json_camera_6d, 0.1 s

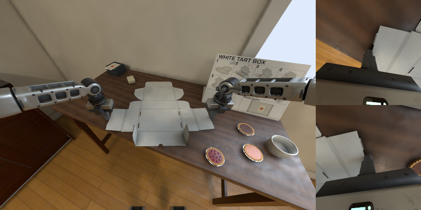R 304 65 594, 1 70 72, 100 -1 0, 0. L -281 70 588, -1 70 72, 100 -1 2, 0. Base. Head 0 46. Camera 494, 0 -70 -72
{"right": {"position": [0.304, 0.065, 0.594], "rotation": [-0.007, -0.718, 0.696, 1.000, -0.012, -0.003], "gripper": 0.000}, "left": {"position": [-0.281, 0.070, 0.588], "rotation": [-0.021, -0.716, 0.698, 1.000, -0.008, 0.022], "gripper": 0.000}, "base": [0.000, 0.000, 0.000], "head": [0.000, 0.799]}

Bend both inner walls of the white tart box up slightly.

{"right": {"position": [0.293, 0.049, 0.578], "rotation": [-0.008, -0.718, 0.696, 1.000, -0.006, 0.005], "gripper": 0.000}, "left": {"position": [-0.269, 0.054, 0.572], "rotation": [-0.017, -0.716, 0.698, 1.000, -0.013, 0.011], "gripper": 0.000}, "base": [0.000, 0.000, 0.000], "head": [0.001, 0.799]}
